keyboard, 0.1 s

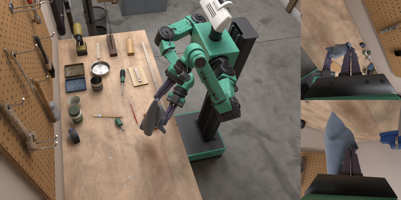R 99 1049 652, -46 48 -75, 86 3 -51, 2. L 59 864 661, -58 74 -35, -81 -54 21, 2. Camera 2134, 3 80 60, 100 -3 0

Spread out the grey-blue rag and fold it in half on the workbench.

R> a8 r4 w1 j1 x2 L> a7 f3 s8 i3 q3 j2 x1
